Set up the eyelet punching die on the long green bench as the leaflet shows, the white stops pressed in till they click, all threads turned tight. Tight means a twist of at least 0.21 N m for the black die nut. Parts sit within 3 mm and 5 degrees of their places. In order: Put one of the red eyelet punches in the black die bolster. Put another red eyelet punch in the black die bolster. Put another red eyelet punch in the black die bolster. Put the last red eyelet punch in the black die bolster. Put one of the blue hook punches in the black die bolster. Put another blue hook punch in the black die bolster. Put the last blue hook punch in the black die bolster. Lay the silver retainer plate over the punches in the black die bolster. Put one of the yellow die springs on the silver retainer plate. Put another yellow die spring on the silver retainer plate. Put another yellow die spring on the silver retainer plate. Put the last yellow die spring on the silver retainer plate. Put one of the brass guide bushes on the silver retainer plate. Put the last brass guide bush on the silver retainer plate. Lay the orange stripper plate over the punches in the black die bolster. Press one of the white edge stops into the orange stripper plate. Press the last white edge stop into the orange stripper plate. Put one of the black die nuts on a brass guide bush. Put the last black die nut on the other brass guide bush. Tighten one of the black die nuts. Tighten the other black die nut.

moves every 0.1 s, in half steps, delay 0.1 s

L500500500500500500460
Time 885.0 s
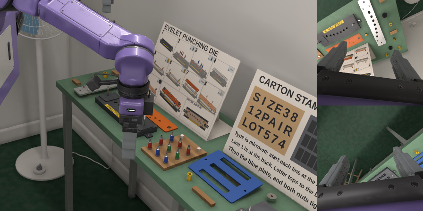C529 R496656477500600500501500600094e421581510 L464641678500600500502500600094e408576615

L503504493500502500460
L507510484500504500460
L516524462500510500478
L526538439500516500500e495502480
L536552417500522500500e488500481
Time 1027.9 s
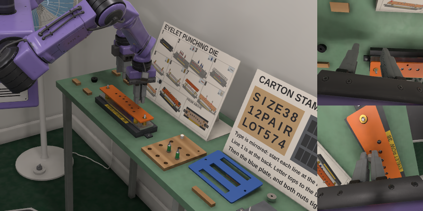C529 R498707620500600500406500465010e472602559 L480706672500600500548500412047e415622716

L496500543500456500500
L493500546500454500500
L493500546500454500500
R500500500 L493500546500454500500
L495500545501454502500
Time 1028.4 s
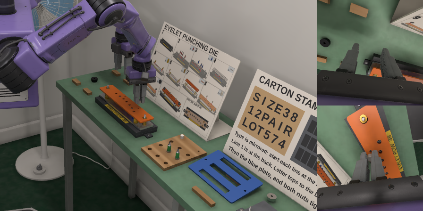C529 R498707620500600500406500465010e472602559 L479706681500600500574499433047e409623719

L495500545501454502500
L495500545500454500500
L493500546500454500500
L495500545500454500500e477506509
L497498544500454500500
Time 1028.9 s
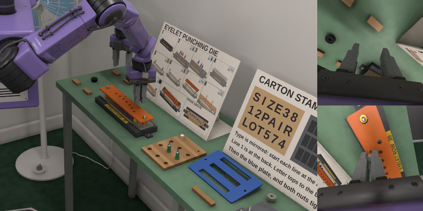C529 R498707620500600500406500465010e472602559 L478706690500600499591500459047e405622720

L499500543500456500500
L500500542500456500500
L505500542501456502500
L508500540501456502500
L514498541501460502500
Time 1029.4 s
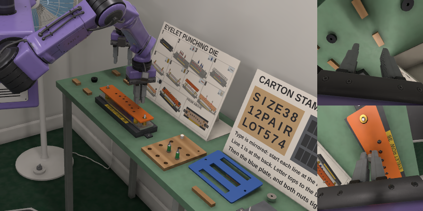C529 R498707621500600500406500465010e472602559 L478706701500600499600500495047e402623721

L519500542502468499500
L536500555
L557502566e540512489
L579512574500498500500e566522481
L588528570
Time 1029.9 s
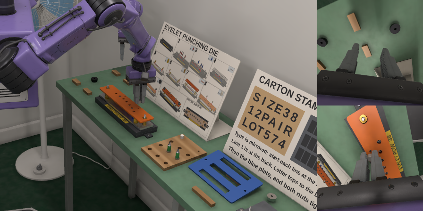C529 R498707620500600500406500465010e472602559 L487706713500600500600500510047e408624719

L577556556
L555576536
L529574520
L512556509
L502530503
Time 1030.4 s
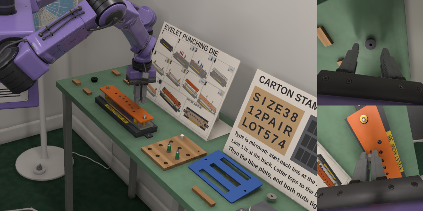C529 R498707620500600500406500465010e472602559 L498719721499600500599501510047e421631714

L500514500
hold
hold
hold
R499508498
R498518497
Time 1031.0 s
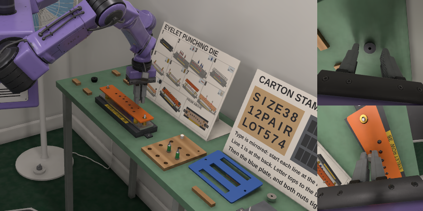C529 R498707621500600500406500465010e472602559 L498721721500600500600500510047e422633714

R498526497
R499528498
R500526500
R500522500
R502520499
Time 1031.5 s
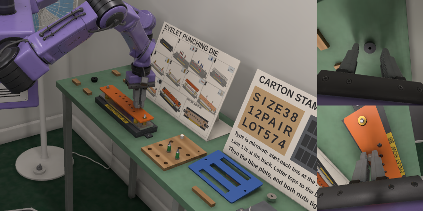C529 R498712620500600500406500465010e473604560 L498721721500600500600500510047e422633714

hold
hold
hold
R502508499
R500500500
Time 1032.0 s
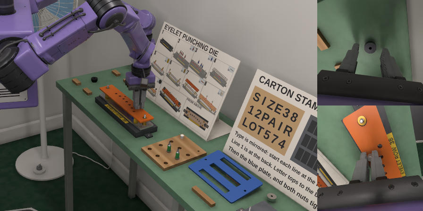C529 R498712620500600500406500465011e473604560 L498721721500600500600500510047e422633714

R500498500
R500498500500500500511
hold
hold
hold
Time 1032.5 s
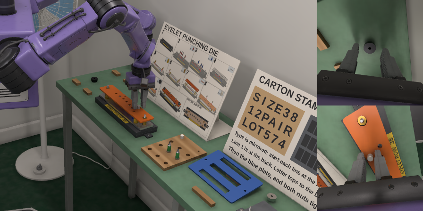C529 R498712620500600500406500465022e473604560 L498721721500600500600500510047e422633714

R502498499
R502492499
R499484498
R499478498
R499478498
R500486500
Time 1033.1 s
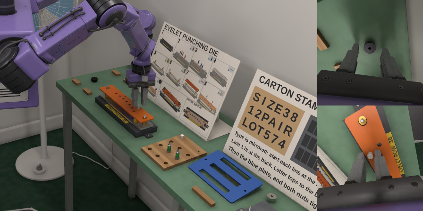C529 R498709620500600500406500465022e472602559 L498721721500600500600500510047e422633714

hold
hold
hold
R499500498500500500478
hold
hold
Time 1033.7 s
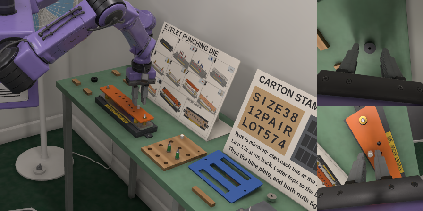C529 R498708620500600500406500465004e472602559 L498721721500600500600500510047e422633714

R500500500
R500502500
R500508500
R500516500
R500522500
R500524500
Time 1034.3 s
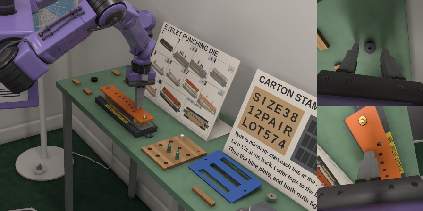C529 R498710620500600500406500465000e472603560 L498721721500600500600500510047e422633714

R500522500
R500526500
hold
R500522500
R500518500
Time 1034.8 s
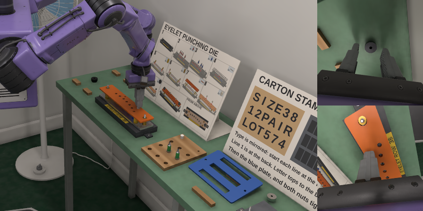C529 R498710620501600501406501466000e472603560 L498721721500600500600500510047e422633714

R500512500
R500506500
R500504500
hold
hold
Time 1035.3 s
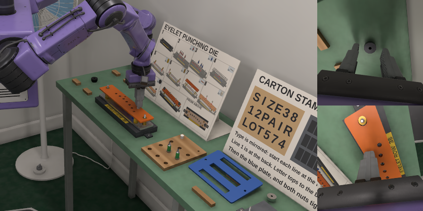C529 R498710620500600500406500465000e472603560 L498721721500600500600500510047e422633714

R502492499
R509482495
R531474478
R556474461500500500530e519502458
R585482443
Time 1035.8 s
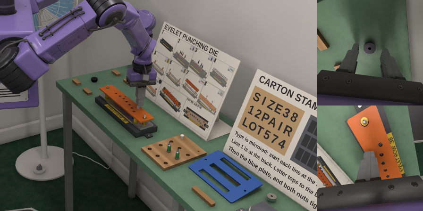C529 R501708618500600500406500465000e473602556 L498721722500600500600500510047e422633714

R600492433
R608500428
R608502428
R607508429
R602520432
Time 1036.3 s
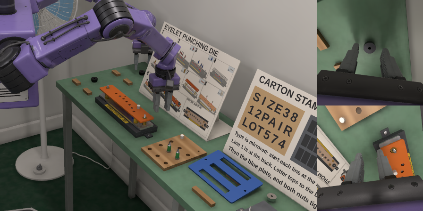C529 R522706604499600500406500465030e480609546 L498721721500600500600500510047e422632714

R581544445
R558566461499498498500
R530568479
R514552492
R503528498
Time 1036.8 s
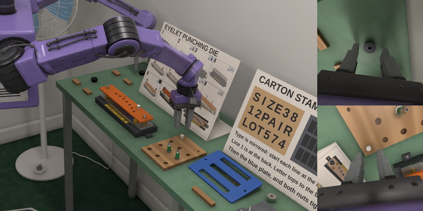C529 R536715595499600500406499465030e484618545 L498721721500600500600500510047e422632714

hold
hold
hold
R500510500
R500520500
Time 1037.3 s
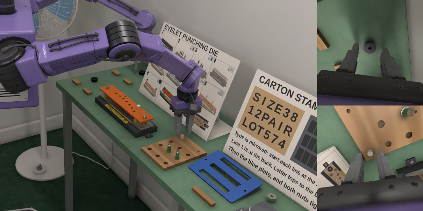C529 R537719594500600500406500465030e485620545 L498721721500600500600500510047e422632714

R500528500
R500526500
R500518500
hold
hold
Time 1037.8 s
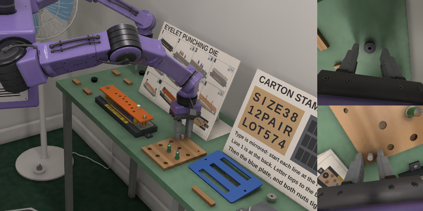C529 R537724594500600500406500465030e485623546 L498721721500600500600500510047e422632714

hold
R500500500500500500477
R500500500
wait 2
R500494500
R500480500500500500495
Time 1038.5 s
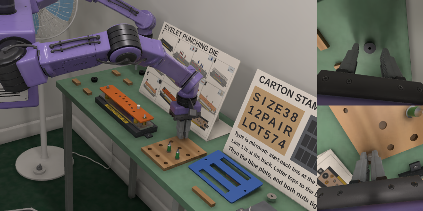C529 R537724594500600500406500465011e485623546 L498721721500600500600500510047e422632714

R498454501e495476484
R495422503
R480404517
R455406537
R427430561501500502500
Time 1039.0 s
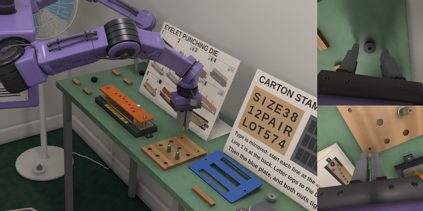C529 R535711596501600500406500465010e482614544 L498721721500600500600500510047e422632714

R410460579
R401484587
R399496591
R396500590
R396500590
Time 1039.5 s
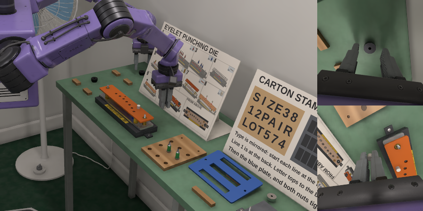C529 R516704613500600500406500465010e476605554 L498721721500600500600500510047e422632714

R394500591e468488562
R396500590e466494563
R399500588e465498564
R406502584e463498563
R422508567e470504554
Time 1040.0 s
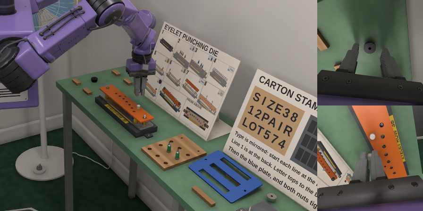C529 R493704633500600500406500465010e468603568 L498721721500600500600500510047e422633714

R449518543e484510538
R475522520e495512522
R493516507e501510509
hold
hold
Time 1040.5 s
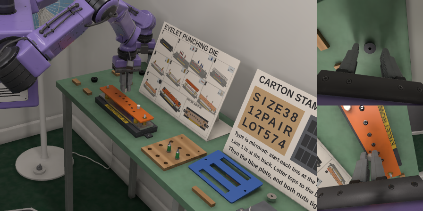C529 R484707640500600500406500465010e466605573 L498721722500600500600500510047e422632714

hold
hold
R500508500
R500518500
R498526501
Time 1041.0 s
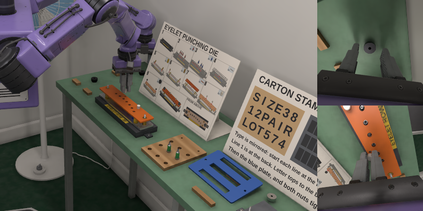C529 R485708640500600500406500465010e466605573 L498721721500600500600500510047e422633714

R498526501
R500526500
R500522500e511518503
R500520500
hold
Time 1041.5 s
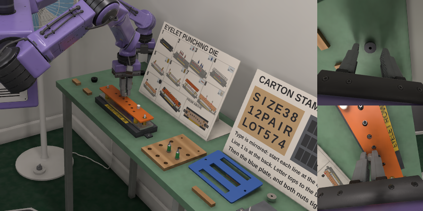C529 R484711641500600501406501465010e467607575 L498721721500600500600500510047e422632714

hold
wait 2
R500512500
R500508500
R500506500
R500502500
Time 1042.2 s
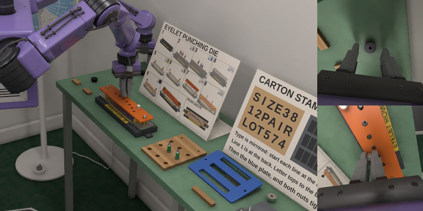C529 R484712641500600500406500465010e467608574 L498721721500600500600500510047e422633714

hold
R500502500500500500511
hold
hold
hold
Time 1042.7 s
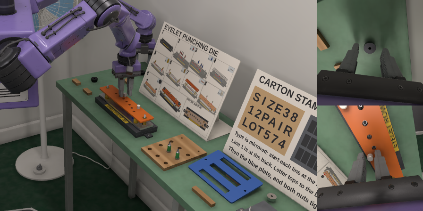C529 R484712641500600500406500465021e467608574 L498721721500600500600500510047e422633714

R499498498
R499492498
R500486500
R500480500
R500480500
hold
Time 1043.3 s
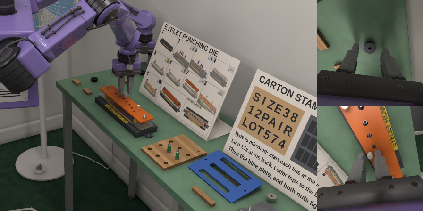C529 R484709641500600500406500465021e467606573 L498721722500600500600500510047e422633714

R500492500
hold
R500500500500500500478
hold
hold
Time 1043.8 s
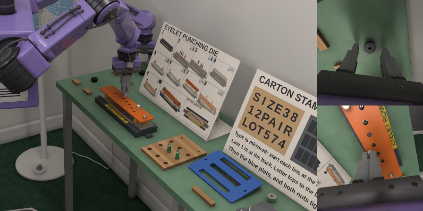C529 R484708641500600500406500465000e467606573 L498721721500600500600500510047e422633714

R501500497
hold
R500506500
R500512500
R500520500
R500522500
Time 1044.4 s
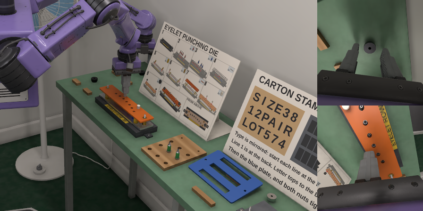C529 R484709640500600500406500465000e467607574 L498721721500600500600500510047e422633714

R500524500
R500530500
R500530500
hold
R499520498
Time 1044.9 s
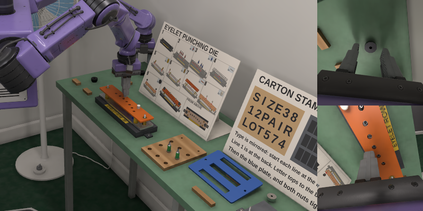C529 R485710640501600501406501465000e467607574 L498721721500600500600500510047e422633714

R500514500
R500508500
R500504500
hold
hold
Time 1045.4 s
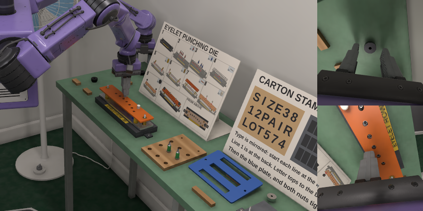C529 R485710640500600500406500465000e467607574 L498721721500600500600500510047e422633714

hold
R497492499 L500506500500492500500
R491480496 L500514500500484500500
R470470486 L498524501500476500500
R443466472 L498526501500472500500
R414470457 L497526499500478500500
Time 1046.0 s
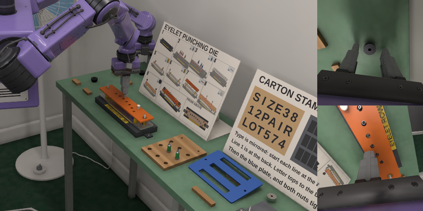C529 R483708640500600500406500465000e466605573 L498723722500600500598500517047e422633714

R396476447e462438472 L499520498500486500500
R387482443e457440472 L499512498
R386484441e454444475 L500506500500498500474
R384486442e449446478
R387484443
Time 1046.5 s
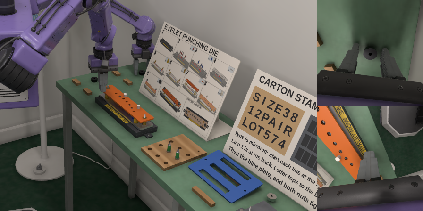C529 R460702628501600501406501465000e455589566 L498727722500600500596500528026e424634713

R392486447
R404488451 L500498500
R425492462 L500486500500500500493
R448494473 L500470500500500500504e488492507
R473496486 L500440500
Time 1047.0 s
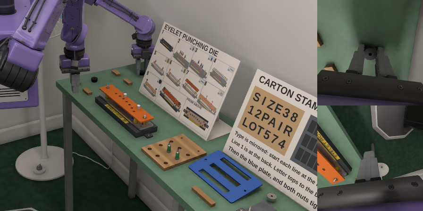C529 R440700618501600501406501465000e446582563 L498727722500600500596500528026e424634713

L499412498
L483396487
L464400473
R499500498 L444430443500498500500
L436462415e442466520
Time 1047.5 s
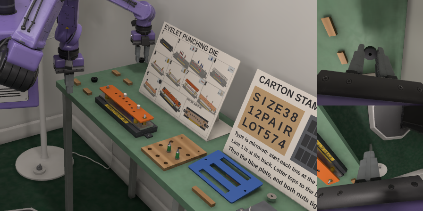C529 R437699616500600500406500465000e444581562 L496710720500600500596500528026e417626716

L453488390e473474505
L483494377499498503500e509476488
L508496368e540474470
L519496364498496501500e553472460
L521496363e557474455
